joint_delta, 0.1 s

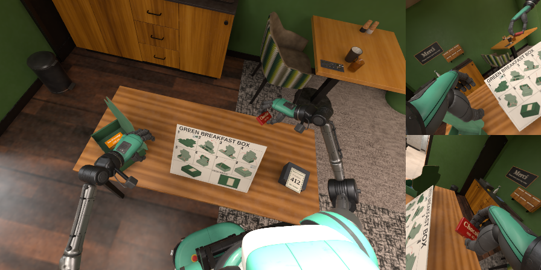R joints 37 52 -3 110 72 -76 4, 524 -273 365, 22 24 -95, 88 37 30, 36, tips 15 21 124, 21 72 125, 4 72 126, -13 67 121, -28 68 110. L joints 54 73 -36 106 108 -50 -18, 520 230 366, 22 -38 -90, -68 60 -42, 60, tips 15 -9 125, 21 -84 126, 4 -84 125, -12 -84 122, -27 -87 109. Torso joints 305. Base. Camera 169 194 1065, 43 -23 -87, -32 -94 9

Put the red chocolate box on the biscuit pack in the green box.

R518441463502548525422486t500510498i500495499m500495499r500499499l500500500 L500500500500501500499500t500500500i500500500m500499500r500500500 B500500500
